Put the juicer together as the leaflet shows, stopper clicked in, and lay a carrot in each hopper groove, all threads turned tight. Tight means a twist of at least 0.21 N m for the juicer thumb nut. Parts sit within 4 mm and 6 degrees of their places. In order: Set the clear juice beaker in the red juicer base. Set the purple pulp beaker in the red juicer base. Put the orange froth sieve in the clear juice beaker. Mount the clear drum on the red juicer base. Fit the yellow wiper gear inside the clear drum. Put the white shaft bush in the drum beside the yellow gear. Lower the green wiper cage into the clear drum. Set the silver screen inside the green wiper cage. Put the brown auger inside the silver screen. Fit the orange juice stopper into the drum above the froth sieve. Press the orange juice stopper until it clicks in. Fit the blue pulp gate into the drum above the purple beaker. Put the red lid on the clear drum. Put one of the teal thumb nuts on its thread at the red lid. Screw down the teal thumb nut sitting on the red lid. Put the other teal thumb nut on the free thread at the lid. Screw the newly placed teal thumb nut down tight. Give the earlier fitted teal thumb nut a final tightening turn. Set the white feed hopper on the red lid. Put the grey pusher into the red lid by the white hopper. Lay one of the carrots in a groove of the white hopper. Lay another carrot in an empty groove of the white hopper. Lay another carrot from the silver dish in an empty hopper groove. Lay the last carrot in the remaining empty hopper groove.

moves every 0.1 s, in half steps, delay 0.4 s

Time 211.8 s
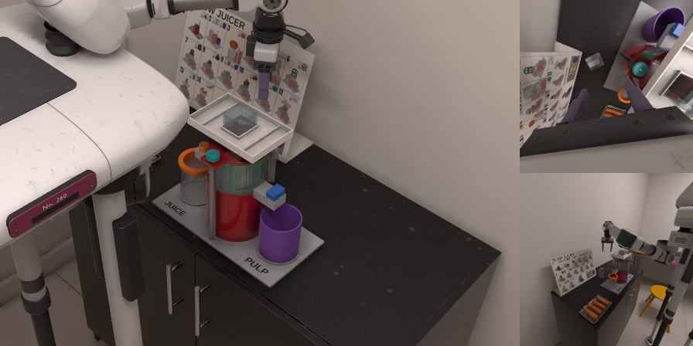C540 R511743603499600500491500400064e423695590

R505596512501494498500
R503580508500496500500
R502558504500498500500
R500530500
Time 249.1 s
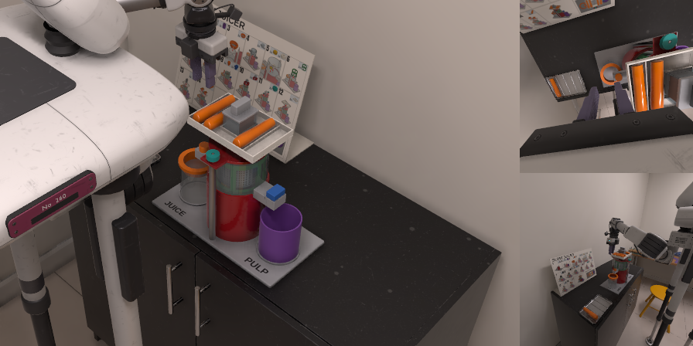C540 R475737599504600505575500434029e388697573

R433570551500500503500
R433570551
R433570551499500502500
R431570549499500502500
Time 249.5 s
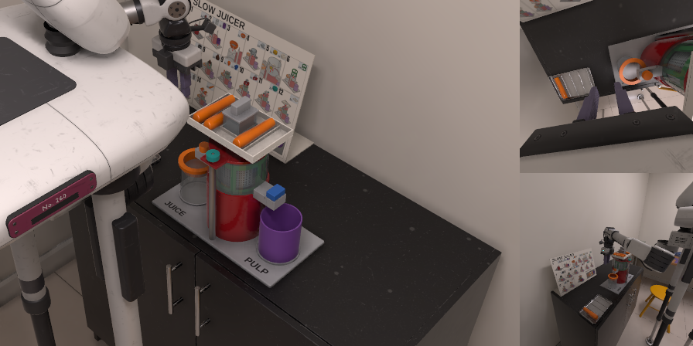C540 R461752610503600503575500434029e379708568

R433570548499500502500
R434572549499500502500
R433572551499500502500
R433570551500500503500
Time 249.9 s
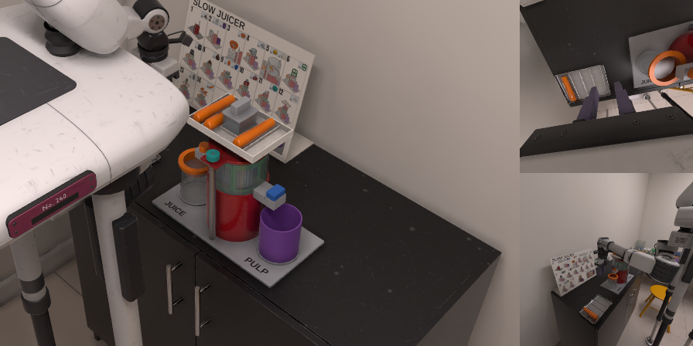C540 R449765619502600503575500433029e374716564

R431570549500500503500
R434568549
R438566547499500502500
R449554538
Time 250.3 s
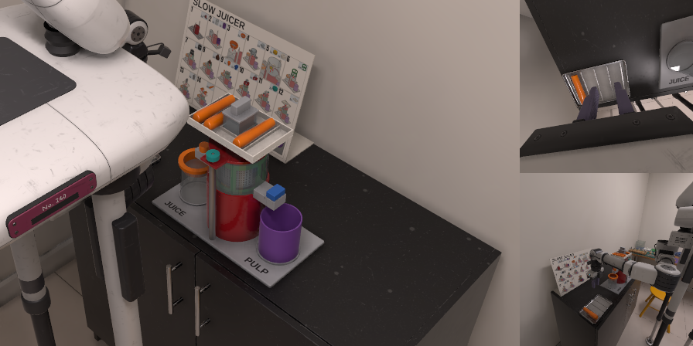C540 R434780629501600501574500433029e372724563

R464540527
R480520514
hold
hold
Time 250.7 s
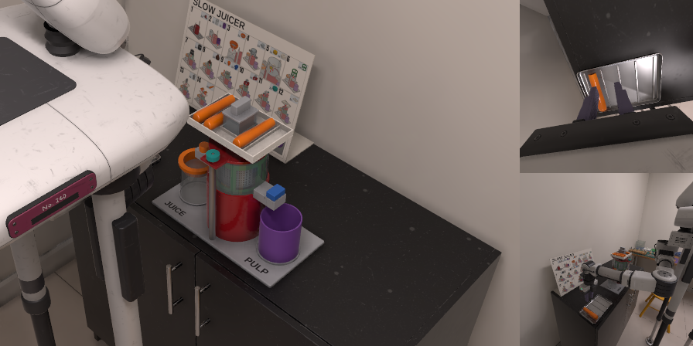C540 R420795639500600500574500433029e372731563

hold
hold
R500520500
R500540500e503524500
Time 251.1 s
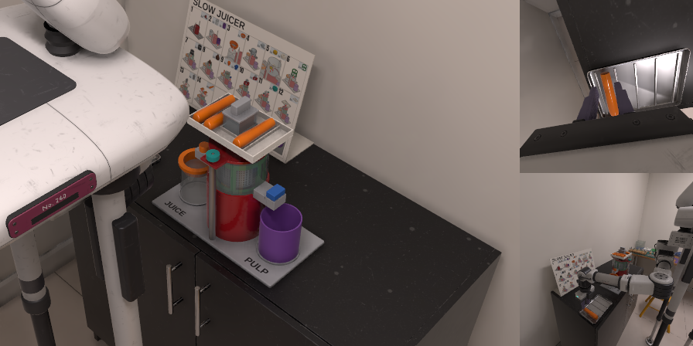C540 R413802644500600500574500433029e373733564

R501550498e504528501
R501542498e504526501
R500524500
R500508500
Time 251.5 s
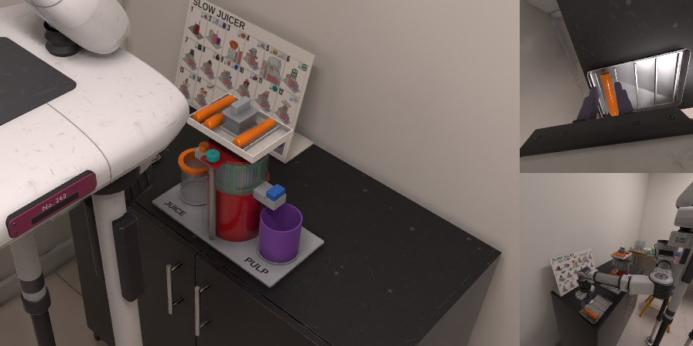C540 R413803644500600500574500433029e373734564

hold
R500500500499500502486
hold
hold
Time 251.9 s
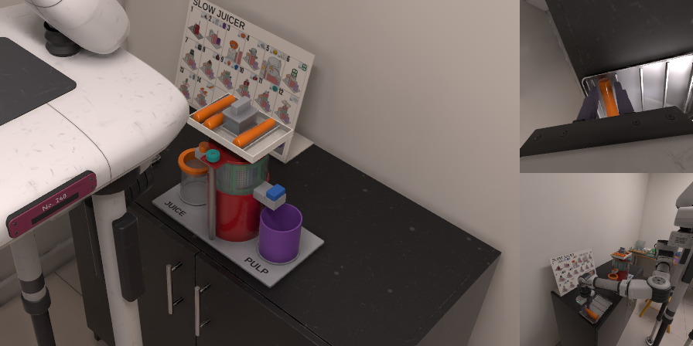C540 R413811644500600500574500433029e374739564

hold
hold
hold
R501474498
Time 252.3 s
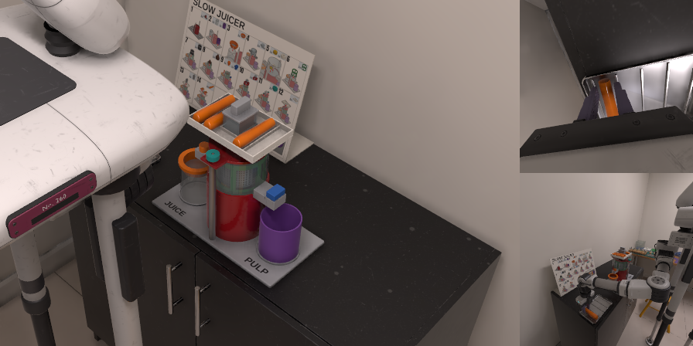C540 R413812644499600499574500433021e374739565

R507446495
R523426483
R540420469
R553422456
R563426451
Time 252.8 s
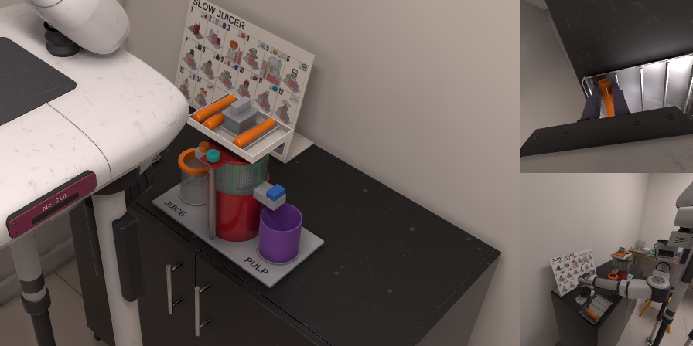C540 R413810644499600499574500433020e374738564

R567430449
R566430448
R566430448
R568428448e508468507
